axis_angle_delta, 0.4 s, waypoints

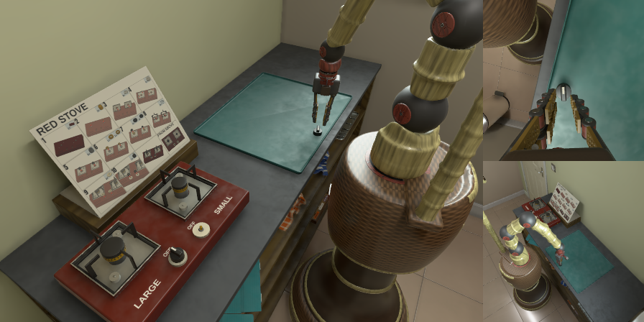R 287 -281 82, 0 0 -100, 100 8 0, 26. Base. Camera 245 816 816, 24 -70 -67, -95 -31 -2

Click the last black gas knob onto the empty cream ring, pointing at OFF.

position: 0.0 0.0 -3.9
base: 0.0 0.0 0.0
